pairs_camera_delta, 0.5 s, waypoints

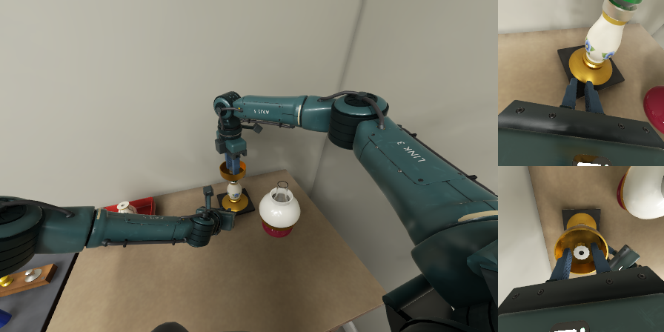R -54 8 612, 0 81 59, 52 51 -69, 37. L -83 157 646, 16 3 99, 98 12 -17, 16. Base. Camera 533, 0 -81 -59

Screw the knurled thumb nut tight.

R: position x=+0 y=+1 z=+1 rotation rx=-0.8 ry=-50.8 rz=-37.5 | L: position x=+0 y=+4 z=+2 rotation rx=-0.7 ry=+0.0 rz=+0.1
